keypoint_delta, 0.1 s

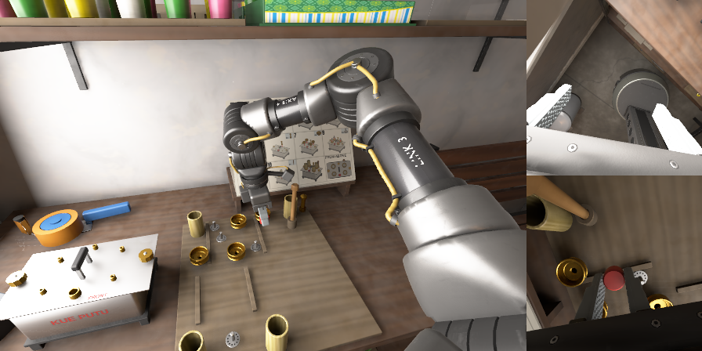R 2 456 519, 17 98 4, 20 1 -98, 27. L -502 260 -57, 0 100 0, 76 0 65, 110. Base. Head -34 32. Camera 541, 0 52 85, 100 0 0

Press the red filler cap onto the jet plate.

R464485471500501479496500533 L500500500 B500500500
